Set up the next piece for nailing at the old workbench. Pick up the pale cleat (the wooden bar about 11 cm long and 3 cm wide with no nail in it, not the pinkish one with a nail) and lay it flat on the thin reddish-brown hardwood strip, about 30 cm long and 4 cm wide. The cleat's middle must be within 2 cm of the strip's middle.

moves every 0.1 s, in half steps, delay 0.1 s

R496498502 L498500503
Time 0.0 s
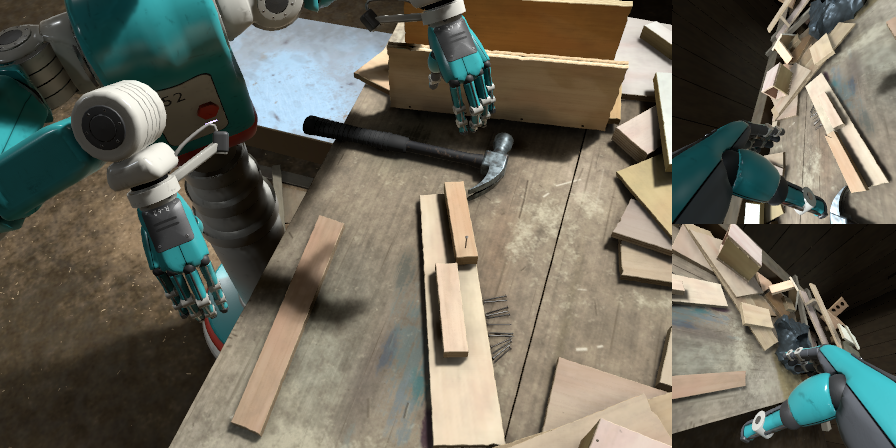C555 R453618318500600500537500407063t510492581i514569582m503570583r492570580l481569568e396601333 L516619368500600500462500593064t510508581i514431582m503430583r492430580l481431568e516612430

hold
L499502502500496503500
R499500502 L501508498499492507500
L502516494499486512500e501506496
L503524490499480514500e502514491
L504530485498476519500e501516488
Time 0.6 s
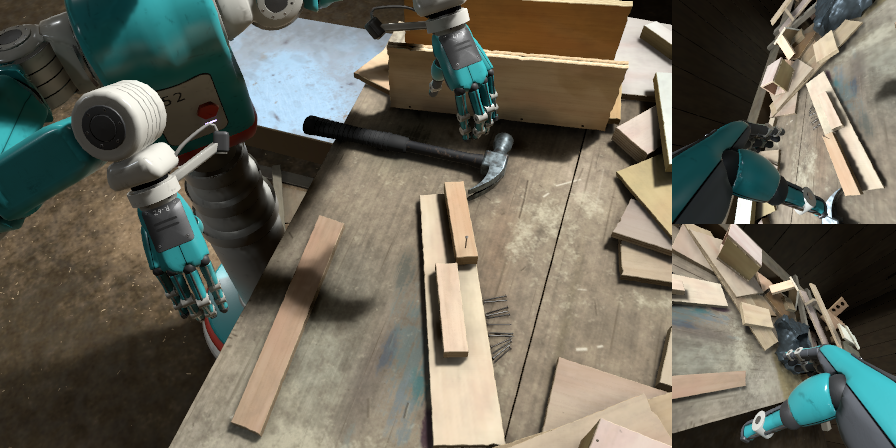C555 R453618318500600500537500407063t510492581i514569582m503570583r492570580l481569568e396601333 L517622366493600499454497589064t510508581i514431582m503430583r492430580l481431568e516613429

L502536481498472522500e502520481
L498540476500470523500e503520477
L495546471502466524500e502522471
L493548467503466522500e501522466
L488550460502466520500e501522460
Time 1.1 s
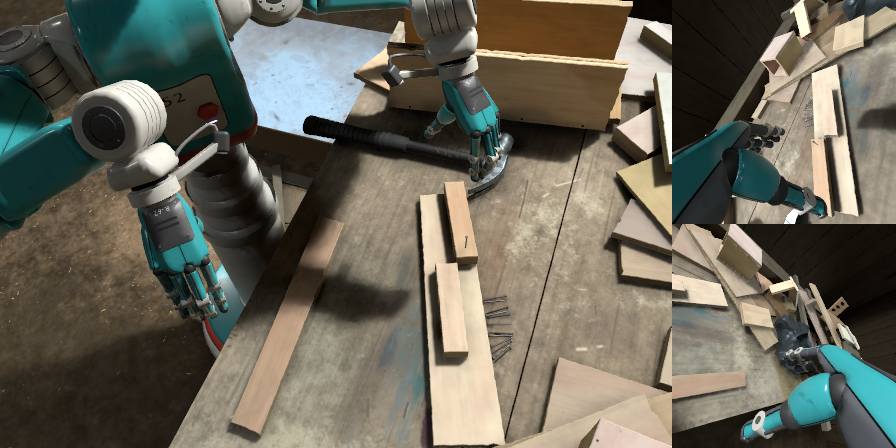C555 R453618318500600500537500407063t510492581i514569582m503570583r492570580l481569568e396601333 L516634358473596495433485572064t510508581i514431582m503430583r492430580l481431568e517618423

L482552455504466518500e500520452
L478550453505466514500e498518448
L477548454505466506500e497510445
L477544454504468501500e496504444
L479538456504470495500e494500442
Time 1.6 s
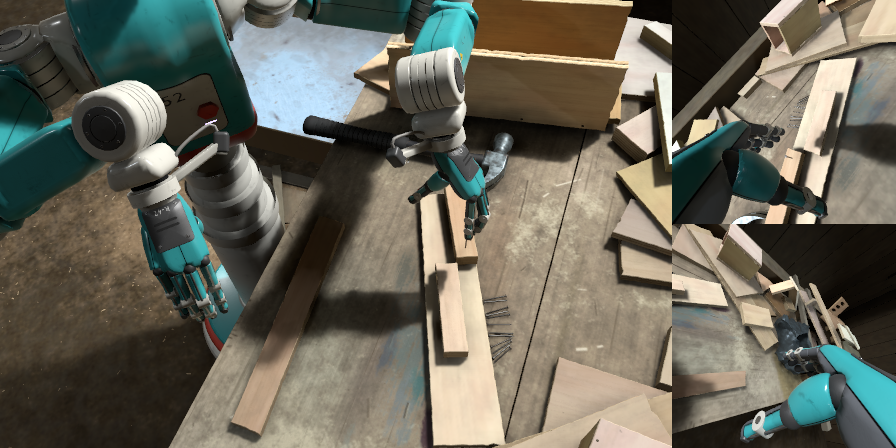C555 R453618318500600500537500407063t510492581i514569582m503570583r492570580l481569568e396601333 L512645347466593489417476551064t510508581i514431582m503430583r492430580l481431568e516621413

L484532459503472490500e493492444
L487526465499474484500e494484449
L493520469498476480500e493480454
L501512473496480479500e492478458
L507506478494482478500e491478463
